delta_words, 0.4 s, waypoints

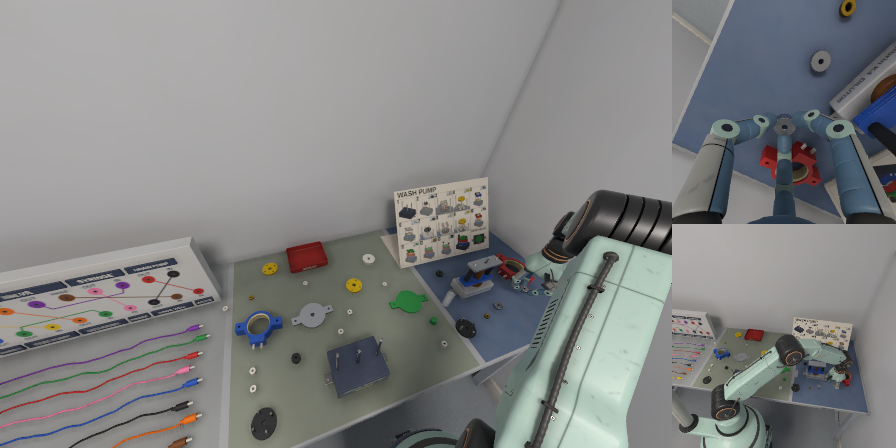R 620 629 431, -1 100 -1, -45 0 89, 20, tips 0 -18 146, 16 9 147, -14 9 146. Base. Camera 700, 0 64 77, 100 0 0

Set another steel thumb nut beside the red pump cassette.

R right 6 down 52 near 4 cw 25 close 15t500510496i486492492m511494494 B500500500
